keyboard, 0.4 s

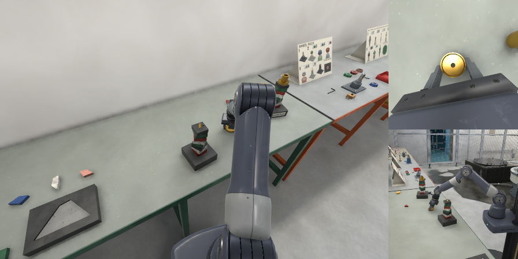R 212 689 704, 9 94 34, 97 -1 -24, 57. Base. Camera 705, 0 71 71, 100 0 0

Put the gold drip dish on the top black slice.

> a2 r32 s2 x10
